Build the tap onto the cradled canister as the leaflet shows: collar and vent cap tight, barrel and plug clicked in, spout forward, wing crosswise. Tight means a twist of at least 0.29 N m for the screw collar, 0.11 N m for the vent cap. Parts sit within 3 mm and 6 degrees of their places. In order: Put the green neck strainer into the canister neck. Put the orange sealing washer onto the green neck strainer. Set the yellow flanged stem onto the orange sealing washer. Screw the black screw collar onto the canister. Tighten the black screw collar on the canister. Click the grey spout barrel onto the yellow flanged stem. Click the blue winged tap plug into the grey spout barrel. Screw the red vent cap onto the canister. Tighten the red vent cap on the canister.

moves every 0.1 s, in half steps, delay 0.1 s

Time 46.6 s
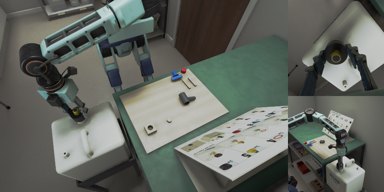C554 R423634328499600500597501477057e497549375

R500506500500604500500
R500506500500564500500
hold
hold
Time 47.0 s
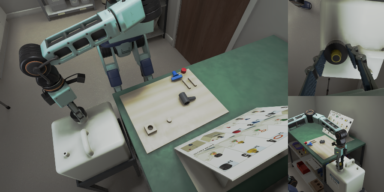C554 R423634328500600500568500427057e497552374

hold
R500506500500502500517
hold
hold
hold
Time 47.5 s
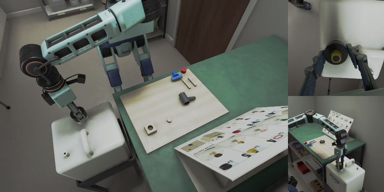C554 R423635328500600500568500426064e497552374

hold
hold
R500500500500476500500e498500499
R500500500500434500500
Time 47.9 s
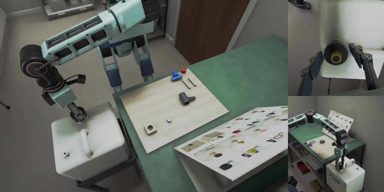C554 R423635328500600500569500428074e497552374

R500500500500406500500e497490501
R500500500500398500500
R500500500500396500500
R500500500500396500500
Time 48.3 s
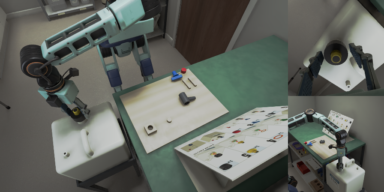C554 R423635328500600500599500490074e497550375

R500498500500398500500e495484502
R500500500500396500500
R500500500500396500500
R500500500500396500500
